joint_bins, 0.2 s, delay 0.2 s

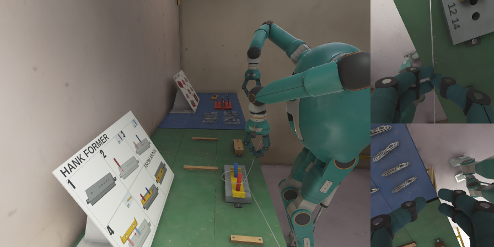R joints 135 81 -123 140 -76 62 92, 299 -221 190, 0 0 -100, -94 34 0, 16, tips 0 -17 145, 12 16 147, -12 16 147. L joints 71 91 -77 126 -88 66 28, 336 309 74, -5 -10 -99, 92 -39 -1, 0, tips 0 7 144, 12 -6 144, -12 -5 144. Torso joints 474. Base. Camera 488 1163 494, 14 -93 -33, -99 -14 -3

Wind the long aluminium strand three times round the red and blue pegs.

128 128 128 128 128 128 128 34 128 128 128 128 128 128 128 128 128 132 110 129 108 124 136 154 0 128 128 128 128 128 128 128 128 128 128 128 128 128
